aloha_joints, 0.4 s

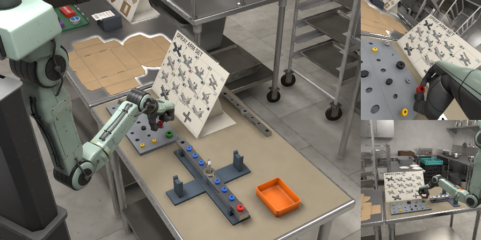R joints 5 -3 110 1 -66 -2, 574 -16 74, 7 0 -100, 100 -5 7, 7, tips 22 38 128, 24 75 130, 8 53 77, -13 50 68. Torso joints 781. Base. Camera -636 -864 1265, 66 42 -62, 50 -86 -4
[0.079, -0.049, 1.925, 0.021, -1.155, -0.029, 0.06, 0.022, 0.038, 0.128, 0.024, 0.075, 0.130, 0.008, 0.053, 0.077, -0.013, 0.050, 0.068, 0.781, 0.000, 0.000, 0.000]

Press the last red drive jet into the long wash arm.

[0.326, -0.058, 1.942, 0.187, -1.190, -0.281, 0.00, 0.024, 0.050, 0.123, 0.026, 0.062, 0.124, 0.008, 0.054, 0.076, -0.013, 0.052, 0.068, 0.781, 0.000, 0.000, 0.000]
